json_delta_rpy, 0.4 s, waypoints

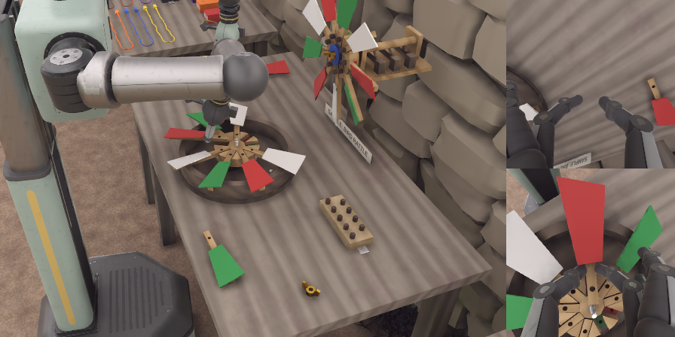R 371 24 101, -18 25 -95, 34 92 18, 10, tips 0 -15 144, 23 77 145, 0 13 146, -23 77 145. L 480 361 141, -5 -6 -100, 50 86 -7, 24, tips 0 22 145, 23 -102 129, 0 -20 146, -23 -102 129. Base. Camera 239 -1286 1049, 15 76 -63, 98 -19 1

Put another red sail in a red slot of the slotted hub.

{"right": {"position": {"x": -0.8, "y": -0.7, "z": -6.6}, "rotation": {"roll": 0.9, "pitch": 2.4, "yaw": -0.5}, "grip": 0.00, "thumb": {"thumb_x": 0.0, "thumb_y": 14.2, "thumb_z": -6.1}, "index": {"index_x": 0.0, "index_y": 0.5, "index_z": 0.8}, "middle": {"middle_x": 0.0, "middle_y": -22.4, "middle_z": -11.2}, "ring": {"ring_x": 0.0, "ring_y": 0.3, "ring_z": -0.2}}, "left": {"position": {"x": 0.2, "y": -0.6, "z": 0.2}, "rotation": {"roll": 0.1, "pitch": -0.1, "yaw": -0.1}, "grip": 0.18, "thumb": {"thumb_x": 0.0, "thumb_y": -0.6, "thumb_z": 0.0}, "index": {"index_x": 0.0, "index_y": -0.1, "index_z": -0.1}, "middle": {"middle_x": 0.0, "middle_y": 0.3, "middle_z": 0.1}, "ring": {"ring_x": 0.0, "ring_y": 0.1, "ring_z": 0.3}}, "base": {"forward": 0.1, "left": -0.8, "turn_left": 0.0}}
